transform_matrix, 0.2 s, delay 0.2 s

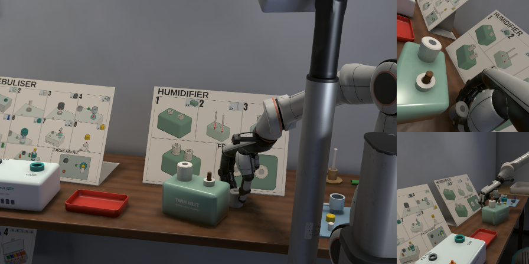R 471 232 43, -1 -1 -100, 88 48 -1, 29, tips 21 40 176, 34 91 178, 9 91 178, -14 61 79, -31 60 72. Camera -992 379 688, 95 -2 -31, -1 -100 5
matrix: -0.479 0.878 -0.006 0.471 0.878 0.479 -0.008 0.232 -0.004 -0.009 -1.000 0.043; gripper: 0.029; thumb: 0.021 0.040 0.176; index: 0.034 0.091 0.178; middle: 0.009 0.091 0.178; ring: -0.014 0.061 0.079; little: -0.031 0.060 0.072

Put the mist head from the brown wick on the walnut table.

matrix: -0.486 0.874 0.000 0.472 0.874 0.486 -0.008 0.232 -0.006 -0.004 -1.000 0.037; gripper: 0.033; thumb: 0.021 0.038 0.177; index: 0.034 0.093 0.178; middle: 0.009 0.094 0.178; ring: -0.014 0.062 0.079; little: -0.030 0.060 0.073
